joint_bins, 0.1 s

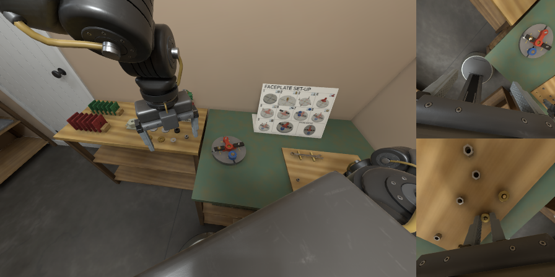R joints 86 117 -125 112 -54 -12 -27, 106 -623 32, 0 1 -100, -95 -31 0, 18. L joints 138 -5 -107 106 -54 40 -153, 384 -45 389, 0 0 -100, 0 -100 0, 110. Torso joints 781. Base. Camera 122 -32 674, 60 -26 -76, -40 -92 0

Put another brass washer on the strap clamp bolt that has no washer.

127 129 131 129 126 128 128 1 128 128 128 128 128 128 128 255 128 128 128 128
